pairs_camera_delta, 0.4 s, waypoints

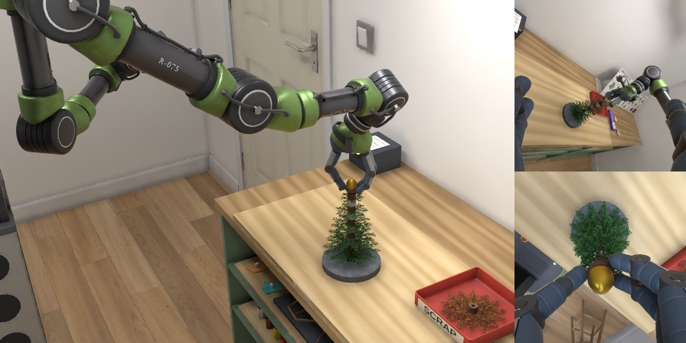R 212 29 1549, 7 88 47, 97 5 -24, 22, tips 0 -21 146, 12 18 147, -12 19 147. L -149 -256 1709, 98 21 -6, 3 -38 -92, 126, tips 0 75 145, 12 -74 147, -12 -74 147. Base. Camera 1005, -6 -88 -48

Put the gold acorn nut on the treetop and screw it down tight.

R: position x=+0 y=+0 z=+0 rotation rx=+0.5 ry=+7.4 rz=+4.2 grip=-5 thumb thumb_x=+0 thumb_y=+3 thumb_z=-1 index index_x=+0 index_y=-4 index_z=-1 middle middle_x=+0 middle_y=-4 middle_z=-1 | L: position x=+0 y=+0 z=+0 | base forward=+0 left=+0 turn_left=+0.0
